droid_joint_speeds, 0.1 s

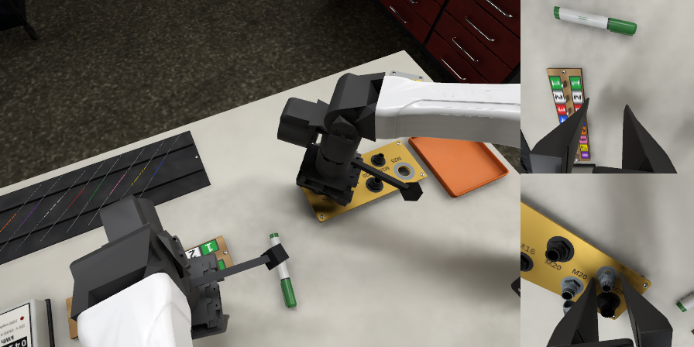R joints 38 43 63 73 90 1, 382 -48 39, 0 0 -100, -60 80 0, 36. L joints 2 3 106 71 90 72, 330 246 101, 0 -1 -100, -94 34 0, 51. Camera 241 217 612, 42 -23 -88, -52 -85 -3

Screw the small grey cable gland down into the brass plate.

[0.19, -0.07, 0.19, -0.13, 0.00, -1.97, 0.52, 0.00, 0.00, 0.00, 0.00, 0.00, 0.00, 0.32]
